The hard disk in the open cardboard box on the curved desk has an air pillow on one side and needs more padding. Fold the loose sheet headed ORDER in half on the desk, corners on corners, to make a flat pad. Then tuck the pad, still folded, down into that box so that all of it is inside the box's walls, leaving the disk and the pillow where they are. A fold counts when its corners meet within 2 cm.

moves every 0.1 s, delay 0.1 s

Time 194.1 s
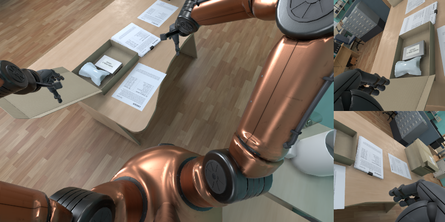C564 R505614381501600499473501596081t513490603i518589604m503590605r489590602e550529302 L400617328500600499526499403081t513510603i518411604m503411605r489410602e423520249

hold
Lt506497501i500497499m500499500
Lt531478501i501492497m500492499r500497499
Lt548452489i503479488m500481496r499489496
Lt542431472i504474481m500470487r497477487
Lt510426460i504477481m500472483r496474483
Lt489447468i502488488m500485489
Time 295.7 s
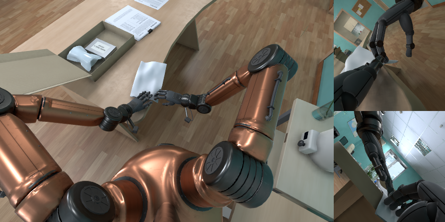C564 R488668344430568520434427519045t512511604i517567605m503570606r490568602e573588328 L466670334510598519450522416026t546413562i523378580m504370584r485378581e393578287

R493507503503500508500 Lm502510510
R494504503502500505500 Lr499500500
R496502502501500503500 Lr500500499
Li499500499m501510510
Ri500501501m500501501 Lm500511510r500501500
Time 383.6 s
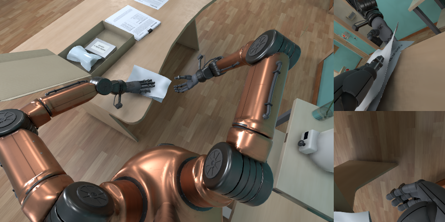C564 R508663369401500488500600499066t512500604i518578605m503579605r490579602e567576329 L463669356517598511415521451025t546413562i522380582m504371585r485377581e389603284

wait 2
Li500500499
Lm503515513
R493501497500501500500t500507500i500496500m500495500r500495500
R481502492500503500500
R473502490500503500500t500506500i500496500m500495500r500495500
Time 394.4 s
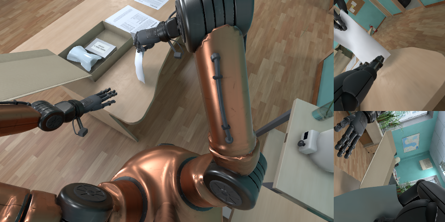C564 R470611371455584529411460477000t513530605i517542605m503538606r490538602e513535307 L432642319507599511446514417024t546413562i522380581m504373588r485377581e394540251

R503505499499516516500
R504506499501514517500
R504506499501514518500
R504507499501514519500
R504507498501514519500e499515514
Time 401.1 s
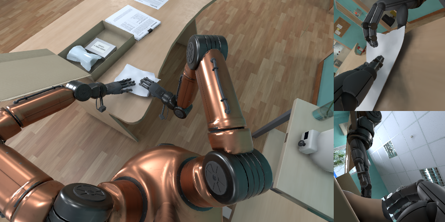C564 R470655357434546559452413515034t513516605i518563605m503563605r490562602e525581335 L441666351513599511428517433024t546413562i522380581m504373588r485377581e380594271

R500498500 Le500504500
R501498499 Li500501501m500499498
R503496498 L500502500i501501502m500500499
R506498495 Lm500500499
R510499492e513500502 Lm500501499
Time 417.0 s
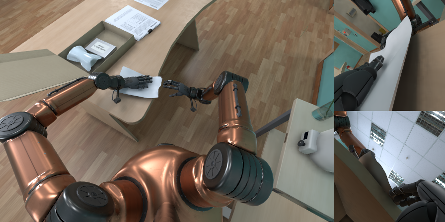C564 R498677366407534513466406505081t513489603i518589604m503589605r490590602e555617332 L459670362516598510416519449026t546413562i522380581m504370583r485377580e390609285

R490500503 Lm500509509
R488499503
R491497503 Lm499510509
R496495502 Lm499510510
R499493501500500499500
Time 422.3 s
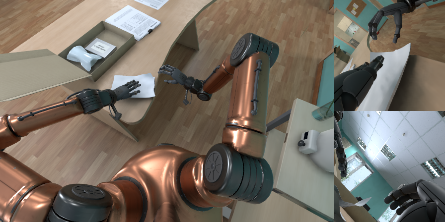C564 R492651370421547538458412521049t513508605i518570605m503571605r490571602e557581333 L453656340509599514447517417025t546413562i522380581m504371585r485377580e378593266

R499491500499495495500t500487500i500513500m500513500r500513500 L491501495
R498484499497490490500i500512500 L483502491
R497478499496487487500 L477502489
R496477499496486486500 L476503489
R496478499497485486500t500499500 L477505489
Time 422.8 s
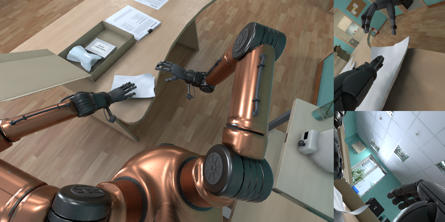C564 R491646369423558526445419518075t513496605i518583605m503583605r490583602e555570331 L446657337509599514447517417025t546413562i522380581m504371585r485377580e375590260

R494480499497485486500 L479507489
R490485499499485485500 L486514493
R487490498501485485500 L493519497
R485495497502485486500 L497521499
R483497496503484487500 L499518500
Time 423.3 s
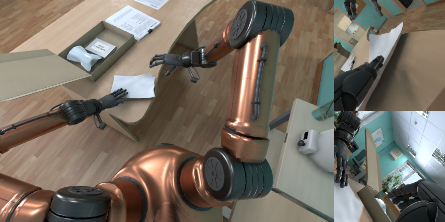C564 R488637368438578504422438501076t513495605i518584605m503583605r490584602e546555326 L437664333509599514447517417025t546413562i522380581m504371585r485377580e373591253

R481499496504484487500 L500515500
R480500496504485486500 L500511500
R481500496504485486500 L500506499
R481500496504484486500 Li500501502m500503504
R480501496504484487500 Lm500504506
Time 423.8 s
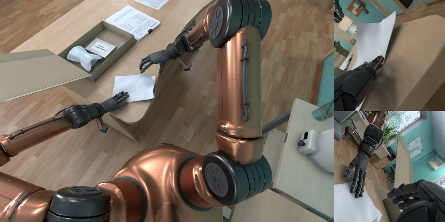C564 R478637366460591495413460472076t513495605i518584605m503584605r490584602e532553326 L437670333510598516447518418027t546413562i522378579m504368581r485376580e373598253

R480501495504485487500 Li501502503m500505507r500501501
R481501495504485487500 Li501503503m500506507
R481502496504485487500 Li501503504m500505506r500502501
R483508496504485487500 Lm500506507r500503502
R486515495504487489500 Lm500507508
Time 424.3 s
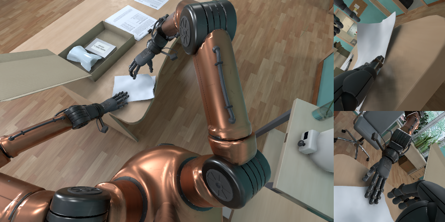C564 R469638363486599494418485445076t513495605i518584605m503584605r490584602e515554324 L437670333510598516447519418027t546413562i522378580m504368582r485377580e373598252

R491520497504490493500 Li500503503m500508508r500502502
R496522499503494496500 Lm500508509r500502503
R501520501501497498500 Lm500508509r500502503
R503517503500498500500 Lm500508509
R504515504 Lm500509509r500501502
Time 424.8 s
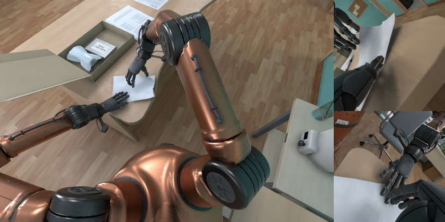C564 R465648362499600498427498431076t513495605i518584605m503584605r490584602e506562324 L437670333510598516447519418026t546413562i522379581m504369584r485379582e373598252

R504513505 Lm500509509
R504511505 Li501502502m500509509
R505510505 Lm500510510
R504509504
R503508504
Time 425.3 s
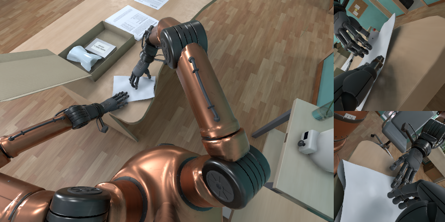C564 R468655364499600498428498431076t513495605i518584605m503584605r490584602e507568327 L437670333510598517447520418025t546413562i522380582m504370584r485378582e373598252

R503507504 Lm500510510
R503507503 Lr500501501
R502504502 Lm500511511
hold
hold
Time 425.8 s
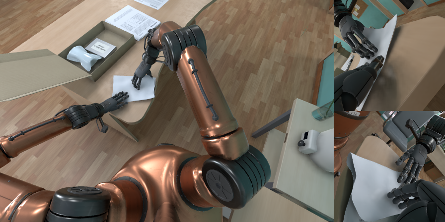C564 R469659366498600498428498431076t513495605i518584605m503584605r490584602e507571329 L437670333510598517447520418025t546413562i522380582m504370584r485378582e373598252

Lm500511511
hold
R504499502501503499500 Lm500512512r500501500
R510497504501510498500m500499501
R514496506501515498500 Li500501501
R516497507502517498500
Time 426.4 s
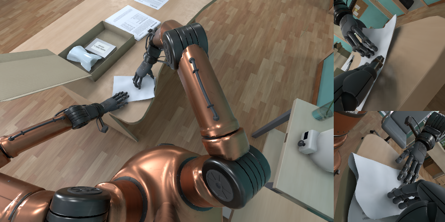C564 R471659367500600499423499436077t513495605i518584605m503585605r490584602e508569328 L437669333511598517447520418025t546413562i523380582m504370585r485379582e373598252

R517498507501518500500m500499500 Lm500513512
R517499506500519502500
R516500506499518503500 Li500500501
R514502505499518504500 Lm501513513
R513503504499517506500
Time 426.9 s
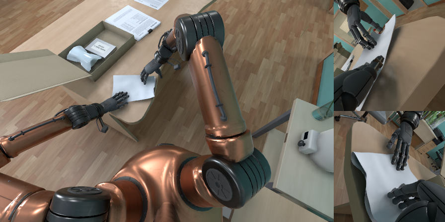C564 R480658371499600500406499465076t513495605i518584605m503584606r490584602e516561328 L437669333511598517447520418025t546413562i522380582m503371585r485379582e373598252

R514504503500516508500
R512505503502515510500 Li500501500m501514513
R510505502504513512500
R509506502505512513500 Li500500499
R508507502506511513500 Li500501500
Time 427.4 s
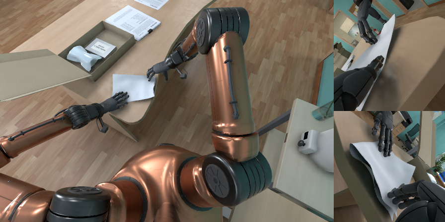C564 R486660372483598504402483494076t513495605i518584605m503583606r490584602e529559329 L437669334511598517447520418025t546413562i523380583m503371585r485379582e373598252

R507506502509509513500 Li500501499
R506506502512508512500 Li500500499
R504506501513507510500 Li500500498
R503505501513505508500 Li500500497
R502503501510503506500
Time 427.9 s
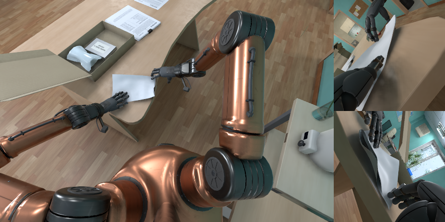C564 R489663374463589526408461505076t513495605i518584605m503583606r490584602e545564331 L437669334511598517447520418024t546413562i522381583m503371586r485379582e373598252

R501502501 Li500498494
L499505499m501514512
Li500497499
Li500497499
Li500502504
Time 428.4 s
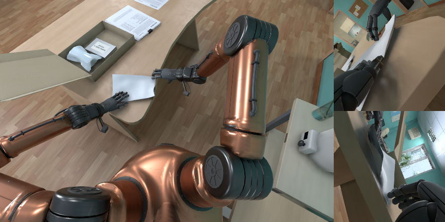C564 R489664374460585535410456504076t513495605i518584605m503583606r490584602e548567332 L437669334511598517447520418026t546413562i523378577m504371585r485379582e373598252

hold
R500502500 Lm501515513
R500503501 L499502498
R500502501 L499493498
L502486500
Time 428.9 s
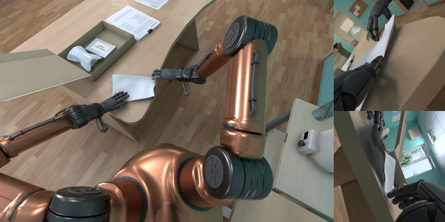C564 R489665374460585534410456504076t513495605i518584605m503583606r490584602e548568332 L437669333510598517447520418025t546413562i523379581m504372586r485379582e373598252

L510484504498497501500m500511509
L518486507499495501500m499503503
L525492510499494501500m499493495
L529499513500494500500m499490492
L529503513500494500500m500491492
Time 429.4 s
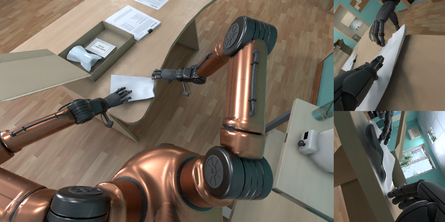C564 R489665375460585534410456504076t513495605i518584605m503583606r490584602e548568332 L442663335508598515451517415018t546413562i523379581m504384597r485379582e374600257

L523506510500494500500m500493493
L513512506
L505516502
Ri499499500 L501514500
L500511499
